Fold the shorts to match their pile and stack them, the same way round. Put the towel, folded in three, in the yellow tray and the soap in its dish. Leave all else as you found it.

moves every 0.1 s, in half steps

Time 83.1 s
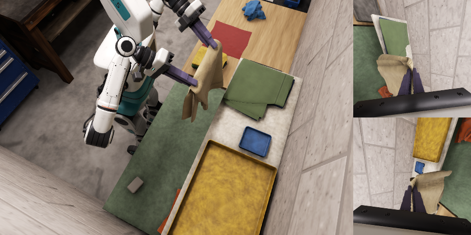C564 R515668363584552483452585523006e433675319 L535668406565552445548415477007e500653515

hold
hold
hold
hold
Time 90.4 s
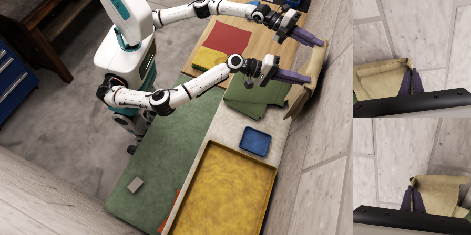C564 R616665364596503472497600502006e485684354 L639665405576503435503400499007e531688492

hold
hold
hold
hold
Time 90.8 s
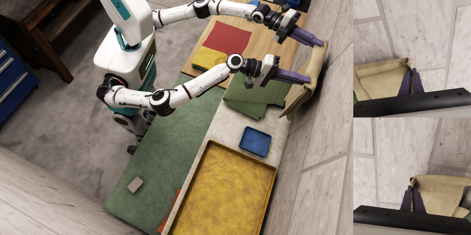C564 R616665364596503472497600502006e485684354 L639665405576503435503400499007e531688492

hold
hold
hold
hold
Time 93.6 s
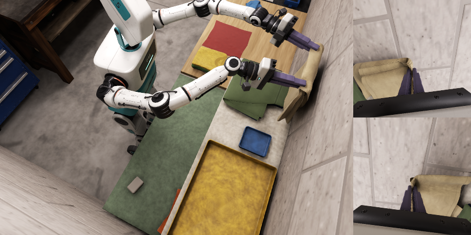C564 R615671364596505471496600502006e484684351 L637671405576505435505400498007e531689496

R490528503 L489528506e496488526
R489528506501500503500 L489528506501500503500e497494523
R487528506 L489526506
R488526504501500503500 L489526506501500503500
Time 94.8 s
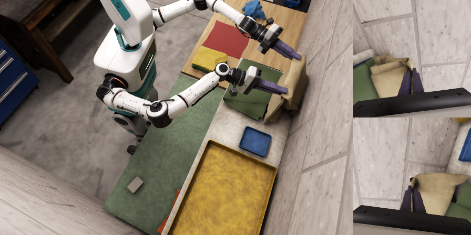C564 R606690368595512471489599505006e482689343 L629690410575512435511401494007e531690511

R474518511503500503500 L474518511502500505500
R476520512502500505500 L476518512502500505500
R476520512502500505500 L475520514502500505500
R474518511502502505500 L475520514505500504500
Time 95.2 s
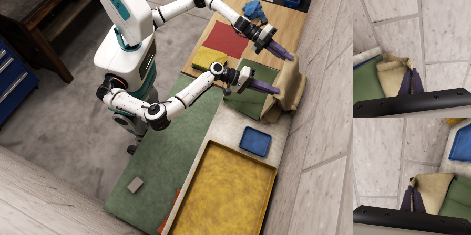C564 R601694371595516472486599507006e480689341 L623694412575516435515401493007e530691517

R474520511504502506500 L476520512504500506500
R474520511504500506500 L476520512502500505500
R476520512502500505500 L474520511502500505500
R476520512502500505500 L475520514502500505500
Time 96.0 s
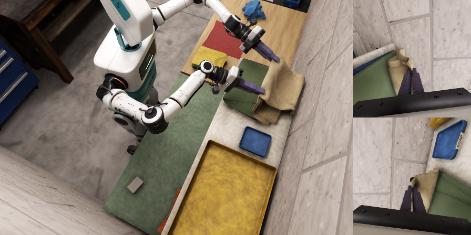C564 R590703376593525473478597511006e478689338 L612703417573524436522403488007e527692526

Le498500504
R500502500
L500500500
hold
hold
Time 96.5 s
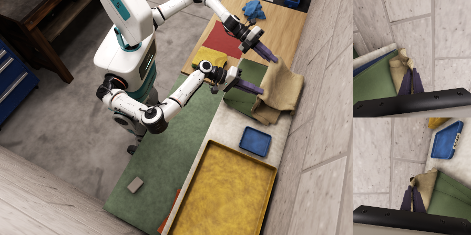C564 R589703376593525473477597511006e478689338 L612703418573525436523403487007e527692527

hold
hold
R490506504503500503500 L490506504
R479514509 L479514509503500503500
R476516512503502503500 L476516512504498506500
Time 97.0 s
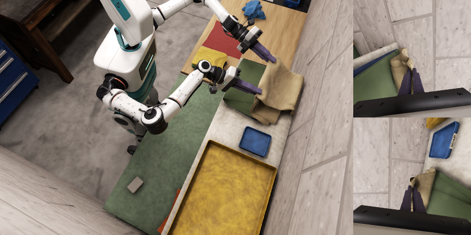C564 R587705377593527473476596513006e477689337 L610705419572527436524404487007e526692528

R477518510504502506500e496492500 L476516512502498505500
R477518510504500506500 L478518513502500505500
R477516510502500505500 L478518513502500505500
R477518510504500506500 L476516512504500506500
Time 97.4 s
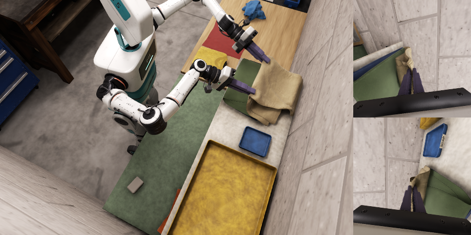C564 R582708380591531474472595515006e476688337 L604709421572531437528405485007e525693532

R477518510504500506500 L476518512504500506500
R477516510502502505500 L477516510502500505500
R476516512502502505500 L478518513502500505500
R476518512504500506500 L478518513504500506500e490494513
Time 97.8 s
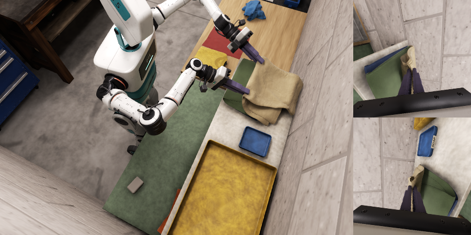C564 R577712382590535474469593517006e476688336 L599712424570535438531407483007e523694535

R477518510504500506500 L476516512504500506500e491492511
R477518510502500505500 L477516510502500505500
R477516510502500505500 L476518512502500505500
R481514510504500506500 L481516510504500506500
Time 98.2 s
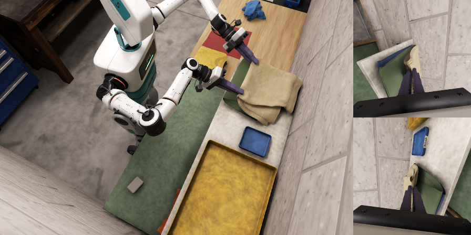C564 R572716385589539475465592519006e476688335 L594716426569539439535408481007e521693538

R484512507504502506500 L484510507504500506500
R487512506502502505500 L486512507
R486512507502500505500 L488512508502500505500
R486510507502500505500 L488512508504500506500
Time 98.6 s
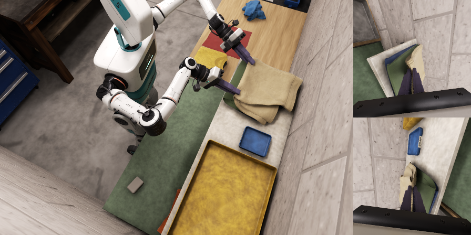C564 R569719386587543476461590522006e476689336 L591719428567543439539410479007e520693539

R487510506502500505500 L487510506
R487512506502500505500 L485512505502498505500
R487512506502500505500 L486512507502498505500
R486512507502500505500 L486510507502500505500
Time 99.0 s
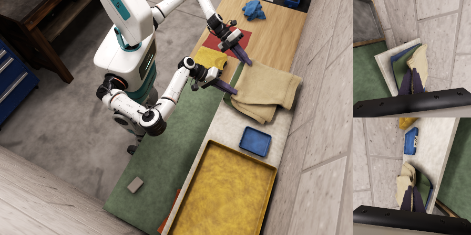C564 R566722387585547477458588523006e476689335 L588722429566546441542412478007e520693540

R487510506502500505500 L487510506504500506500
R492506503 L492506503
L497502501
hold
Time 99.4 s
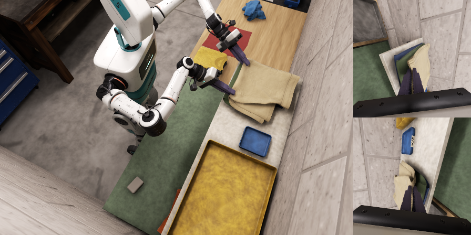C564 R564723388584549477456587524006e476689335 L587723429565549442544413476007e520693540

R497500501
hold
R498500499502500501522 L499500502500500500521
R500498500 L499498502500502500500
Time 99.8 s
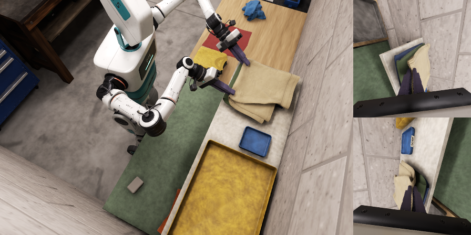C564 R564723388584549478456586524006e476689335 L586723430565549441544413476007e520693541

R497498501
L502496501
R497506503
hold
R497502503 L497504501
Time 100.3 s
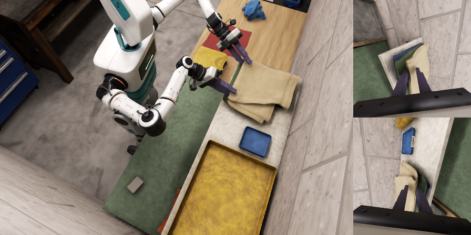C564 R564722388584549478456587524028e476689335 L587722430564548441543413476027e519693541

R486502507 L486502507
R475500514 L473500513
R467498517 L468500515
R470496516 L468500515e484496519
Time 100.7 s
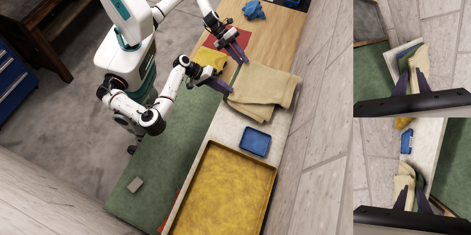C564 R559722391584549478456586525028e475688336 L582722432565549441543413476028e517694544

R471496514 L469500513
R471498514 L469496513
R471498514 L471496514
R471494514500500500512 L469494513499500502512
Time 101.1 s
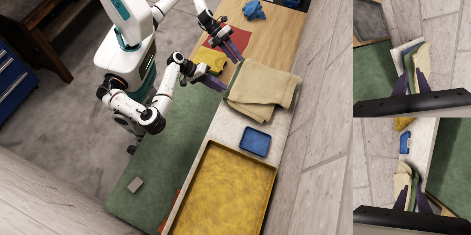C564 R553722394584549478456586525028e475686336 L576722435564549441544413476028e514694548

R463482511502500505500e488476502 L461482510502500505500
R455468503504500510522 L455466505505500509522
R452458502506498511500 L449458503506500511500
R452460502506498511518 L450460501506498511524
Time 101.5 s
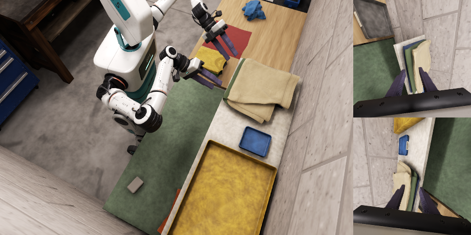C564 R543715395582554480451583527050e471681336 L566715437562554442549417474050e511690549

R454460501506500511500 L452460502506498511500
R454460501504498510510 L452460502506498511510e489462489
R461456495504498510500 L458456498506498511500
R469456492504498510500 L464456492505498509500
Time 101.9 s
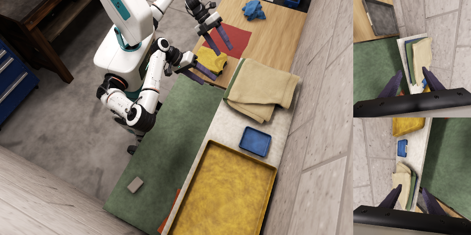C564 R534706395577561484444578529070e466677334 L555706437558561446556422471070e510682546

R472456489504498510500 L468456489505498509500
R473456487505498509500 L470456490504496510500
R473456487505498509500 L468454489504496510500
R475458488505498509500 L470458490505498509500
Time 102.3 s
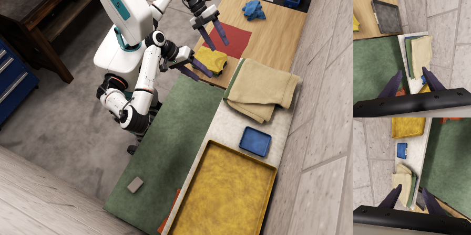C564 R527696392573567487438572531070e461674332 L548696435554567450562428470070e509674540

R485474494502498505500 L483474495
hold
R501500503500500500500
R502500501
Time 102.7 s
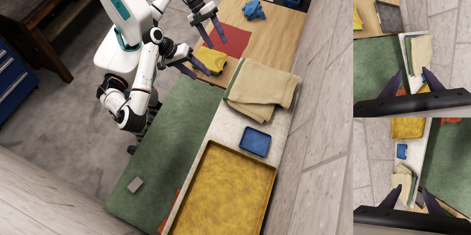C564 R525693392571569489436570531070e460674331 L546693434553569451563429469070e509672538

hold
hold
hold
R501500498
hold
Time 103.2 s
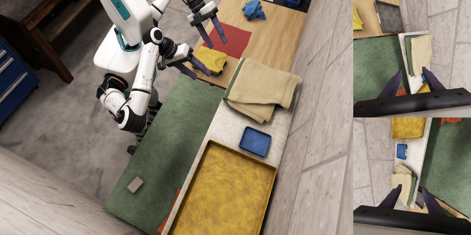C564 R526693391571569489436570531070e460674331 L546693434553569451563429469070e509672538

hold
hold
B500500497
B500500488
B500500474
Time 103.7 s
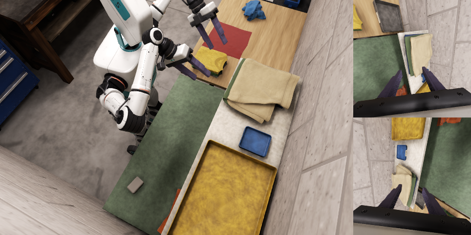C564 R525693390571569488437570532070e458674331 L546693432552569450563429468070e510672537

L499500497 B500500460
R499500497 B500500449
R499500497 L499500497 B500500440
B500500433
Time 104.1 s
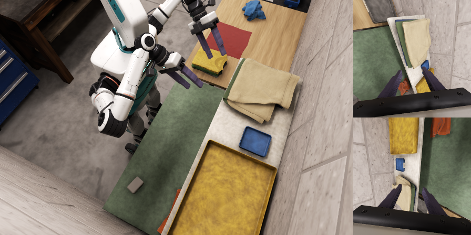C564 R516693376568569478442570541070e441674327 L543693415544569443558429459070e523672523

B500500428
B500500427
R498500499 L498500499 B500500428
B500500432
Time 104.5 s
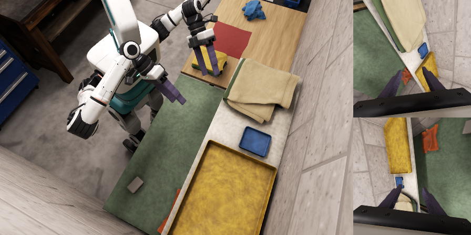C564 R498693358562569463453570553070e414674327 L533693390531569435547429447070e538672500

B500500438
B500500447
R502500501 B500500457
B500500470
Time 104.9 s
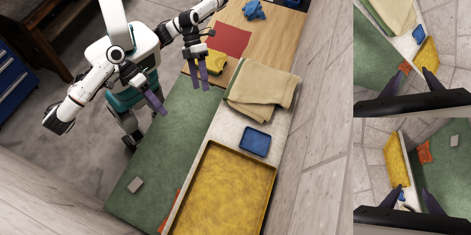C564 R482693348555569453462570560070e395674331 L522693373519569430538429440070e545672481

R502500501 L503500503 B500500484
R504500502
hold
hold
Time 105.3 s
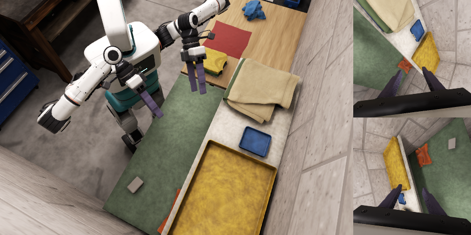C564 R480693346554569452464570561070e392674332 L521693371517569430536429439070e547672478

hold
hold
hold
hold
R500506500 L500506500
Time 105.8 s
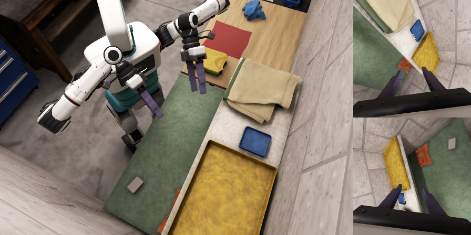C564 R480693346554569452464570561070e392674332 L521693371517569430536429439070e547672478

R500518500e500518500 L500516500e500518500
R500530500e500532500 L500530500e500532500
R501540498e500540500 L500540500e500540500
R500548500e499544497 L500548500e502542501
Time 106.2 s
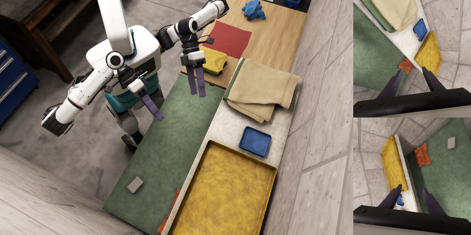C564 R480701346553569452464570561070e392680332 L521701371517569430536429439070e547678478

R500550500e499544497 L500550500e502544501
R500542500e500542500 L500544500e500542500
R500542500e500542500 L500542500e500542500
R500540500e500540500 L500538500e500540500
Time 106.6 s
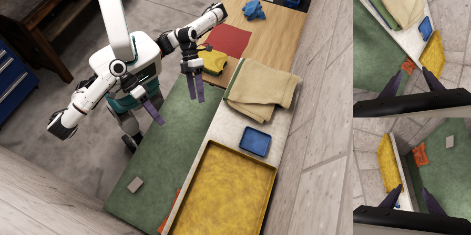C564 R480711346554569452464570561070e392689332 L521711371517569430536429439070e547687478

R500540500e500540500 L500538500e500540500
R500540500e500540500 L500540500e500540500
R500540500e500540500 L500540500e500540500
R500538500e500540500 L500538500e500540500
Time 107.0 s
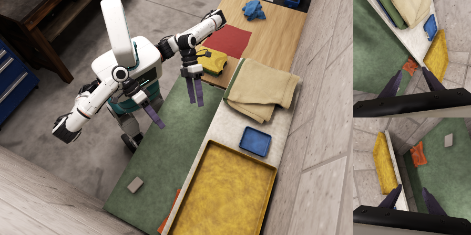C564 R480720346554569452464570561070e392698332 L521720371517569430536429439070e547696478

R500538500e500540500 L500540500e500540500
R500540500e500540500 L500542500e500540500
R500540500e500540500 L500540500e500540500
R500538500e500540500 L500536500e498540499
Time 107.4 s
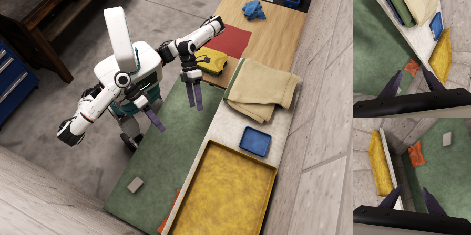C564 R480728346554569452464570561070e392707332 L521728371517569430536429439070e547705478

R500530500e501536503 L500530500e496536498
R500518500e501524503 L500518500e496526498
hold
hold
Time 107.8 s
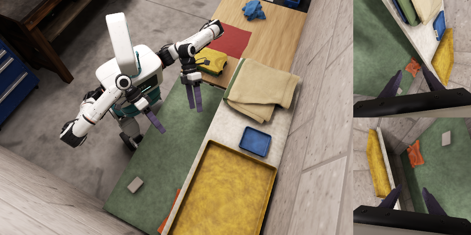C564 R480731346553569452464570561070e392713332 L521731371517569430536429439070e547711478

hold
hold
R500502500
R497508492501500503497 L496508494501500503495
R489530463501496509500 L484530476501496509500
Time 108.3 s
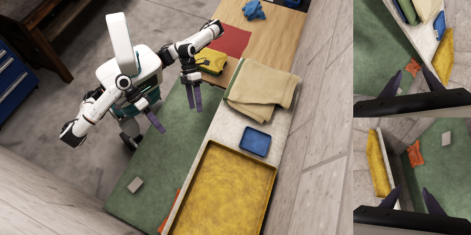C564 R480732346553570452463570561070e392713332 L520732371517569430536429439070e547711478

R481552434501494518500 L472552458502492516500
R480560423502492520500 L466560452503492519500
R480558427502492520500 L467558454503492519500
R479556429501494520500 L468556457502492520500
